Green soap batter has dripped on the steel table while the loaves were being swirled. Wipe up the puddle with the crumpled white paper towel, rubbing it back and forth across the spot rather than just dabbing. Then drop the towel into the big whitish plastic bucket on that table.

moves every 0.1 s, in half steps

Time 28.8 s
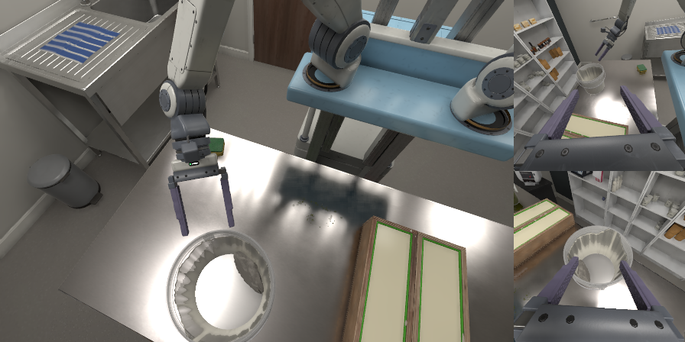C560 R475618282515564425402500480080e500517353 L595569285410544500505512599080e634497340

done
